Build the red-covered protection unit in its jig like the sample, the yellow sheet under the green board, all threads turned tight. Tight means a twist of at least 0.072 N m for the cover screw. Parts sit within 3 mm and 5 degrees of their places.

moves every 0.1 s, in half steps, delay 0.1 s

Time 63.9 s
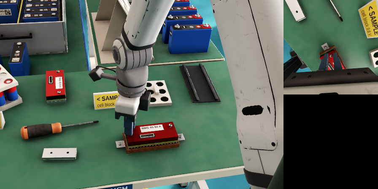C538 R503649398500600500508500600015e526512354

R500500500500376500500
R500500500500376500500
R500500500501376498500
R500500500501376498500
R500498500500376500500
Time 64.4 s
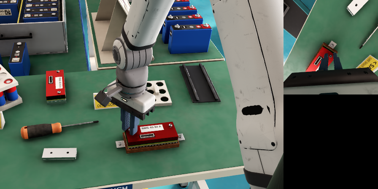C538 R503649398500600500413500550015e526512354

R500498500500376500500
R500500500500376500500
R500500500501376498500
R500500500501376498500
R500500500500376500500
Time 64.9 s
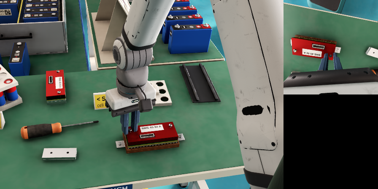C538 R503649398500600500417500444015e526512354

R501500498500376500500
R500500500501376498500
R500498500501376498500
R500498500501376498500
R500500500500376500500
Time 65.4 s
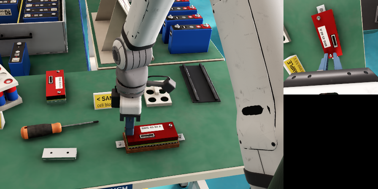C538 R503649398500600500515500401015e526512354

R500500500500376500500
R500500500500376500500
R500500500501384498500
R500500500501426498500
R500500500500472500500
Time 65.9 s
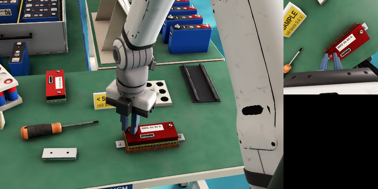C538 R503649398500600500595500469015e526512354

hold
hold
R501498498500500500485
hold
R500500500
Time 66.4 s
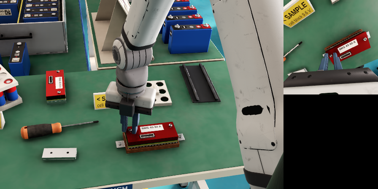C538 R503649398500600500598500481015e526512354

hold
hold
hold
R500500500500508500500
R500500500500550500500
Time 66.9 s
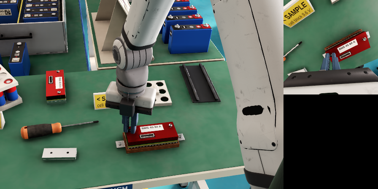C538 R503649398500600500598500481007e526512354

R500500500500596500500
R500500500500620500500
R500500500499624502500
R500500500501624503500
R500500500500624500500
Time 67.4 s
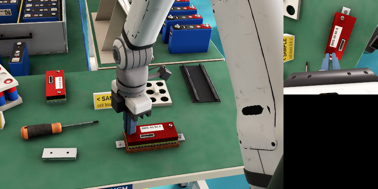C538 R503649398500600500545500411007e526512354

R500500500500624500500
R500500500500624500500
R500500500499624502500
R500500500499624502500
R500500500499624502500
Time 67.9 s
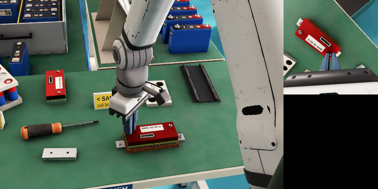C538 R503649398500600500439500420007e526512354

R498500499499624502500
R498500499499624502500
R498500499499624502500
R498500499499624502500
R498500499499624502500
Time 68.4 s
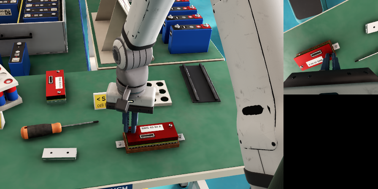C538 R503649398500600500402500520007e526512354

R498500499499624502500
R498500499501624503500
R498500499501624503500
R498500499499624502500
R498500499499624502500
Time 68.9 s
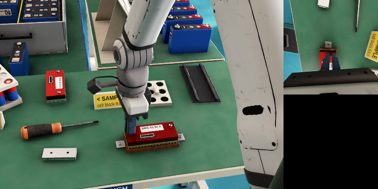C538 R504649398500600500476500597007e526512354

R498500499500624500500
R498500499500624500500
R497500501499616502500
R497500501501574503500
R497500501502530501500
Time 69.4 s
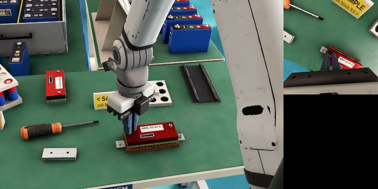C538 R503649398500600500573500568007e526512354

hold
hold
R497500501500498500510
R497500501500498500508
hold
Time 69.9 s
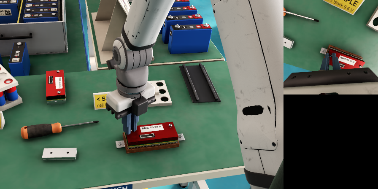C538 R503649398500600500577500564014e526512354

hold
R501500498500492500500
R500500500500450500500
R500500500500404500500
R500500500500380500500
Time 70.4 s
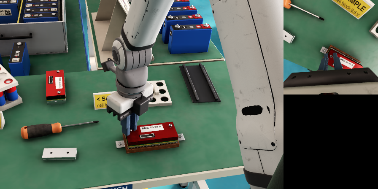C538 R503649398500600500559500581015e526512354

R500500500500376500500
R500500500500376500500
R502500501500376500500
R501500498501376498500
R500498500501376498500
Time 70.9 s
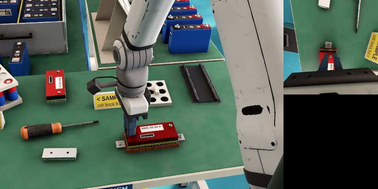C538 R503650398500600500453500589015e526512354

R500498500500376500500
R500500500500376500500
R500500500500376500500
R500500500501376498500
R500500500501376498500
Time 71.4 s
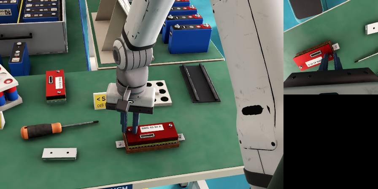C538 R503649398500600500400500496015e526512354

R501500498501376498500
R500500500500376500500
R500498500500376500500
R500500500501376498500
R500500500501376498500
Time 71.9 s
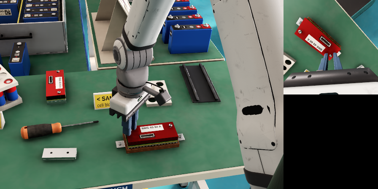C538 R503649398500600500460500408015e526512354

R500500500500376500500
R500498500500376500500
R500500500501376498500
R500500500501376498500
R500500500500376500500
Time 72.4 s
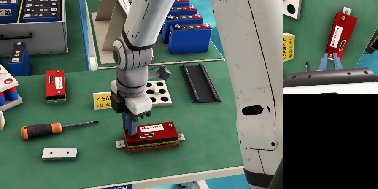C538 R503650398500600500565500424015e526512354

R500498500500384500500
R501498498500426500500
hold
R500500500500496500500
hold
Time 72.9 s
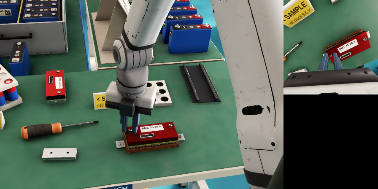C538 R503649398500600500598500481015e526512354

R500500500500500500485
hold
hold
hold
R498500499500508500500
R500500500500550500500
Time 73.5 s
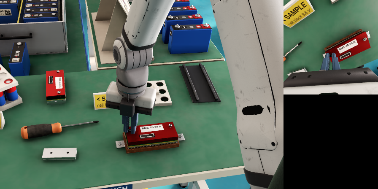C538 R503649398500600500598500481007e526512354

R500500500500596500500
R500500500500620500500
R500500500500622500500
R500500500500624500500
R500500500500624500500
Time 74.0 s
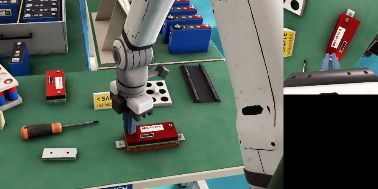C538 R503649398500600500555500417007e526512354

R500500500501624503500
R500500500501624503500
R500500500499624502500
R498500499498624499500
R498500499500624500500
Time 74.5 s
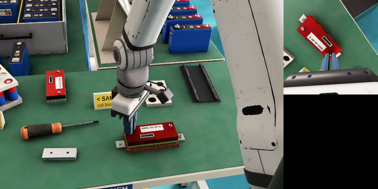C538 R503649398500600500449500414007e526512354

R498500499499624502500
R498500499499624502500
R498500499499624502500
R498500499499624502500
R498500499499624502500
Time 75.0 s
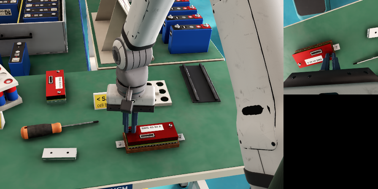C538 R503649398500600500400500509007e526512354

R498500499501624503500
R498500499501624503500
R498500499499624502500
R498500499499624502500
R498500499499624502500
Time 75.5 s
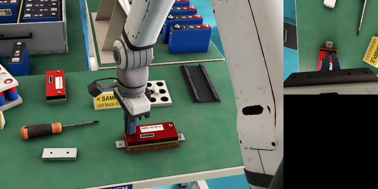C538 R503649398500600500465500594007e526512354

R498500499500624500500
R498500499500624500500
R498500499499616502500
R498500499499574502500
R498500499500530500500
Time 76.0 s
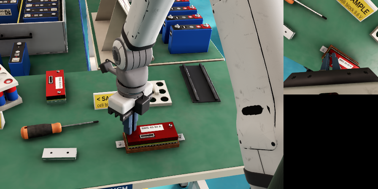C538 R503650398500600500568500574007e526512354

hold
hold
R498500499500498500510
R498500499500498500508
hold
hold
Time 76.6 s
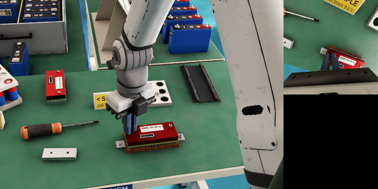C538 R503649398500600500577500564011e526512354

R500500500500492500500
R500500500500450500500
R500500500500404500500
R500500500500382500500
R502500501500376500500
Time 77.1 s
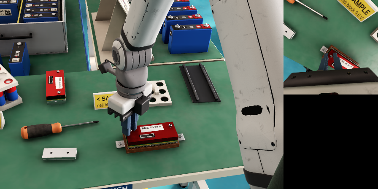C538 R503650398500600500550500587015e526512354

R500500500500376500500
R500500500500376500500
R500498500500376500500
R500498500500376500500
R500500500501376498500
